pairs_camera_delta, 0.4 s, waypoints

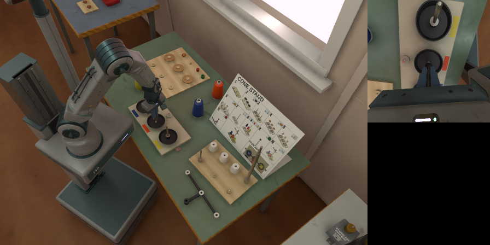R -147 -40 1431, 0 58 82, -69 59 -42, 8. Base. Camera 1236, 0 -58 -82

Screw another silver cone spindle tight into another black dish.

position x=+0 y=+1 z=+1 rotation rx=+0.1 ry=+0.1 rz=+0.1 grip=-7 | base forward=+0 left=+0 turn_left=+0.0
